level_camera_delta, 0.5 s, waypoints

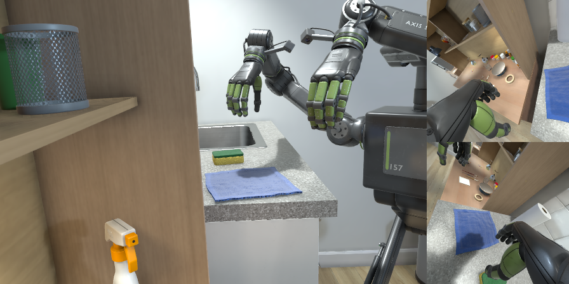R 99 124 947, 1 100 1, -58 1 -81, 62, tips 15 8 125, 21 85 125, 4 86 125, -12 86 122, -27 88 109. L 217 113 647, 0 100 0, 68 0 73, 62, tips 15 -8 125, 21 -85 125, 4 -86 125, -12 -86 122, -27 -88 109. Camera 299, -1 22 98, 100 6 0

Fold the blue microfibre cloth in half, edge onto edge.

R453485394498473501480t500510500i500489500m500489500r500489500l500490500 L468514557498497501480t500490500i500510500m500511500r500511500l500510500
